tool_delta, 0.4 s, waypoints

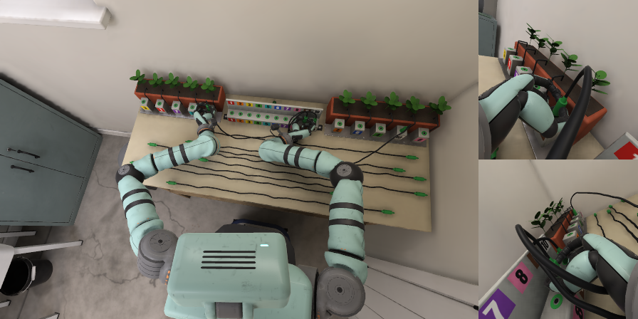R 172 875 413, 31 22 92, 95 -3 -32, 4, tips 16 26 91, 16 48 92, 6 38 53. L -214 864 481, 40 37 84, 90 -1 -43, 4, tips 17 -26 90, 19 -49 91, 5 -38 53. Base. Camera 940, -10 96 28, 99 10 0

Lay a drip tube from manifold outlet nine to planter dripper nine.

R500500500500500500509t499493500i498509500m500500501 L499500500500500500506t499505500i500494500m500501502 B500500500
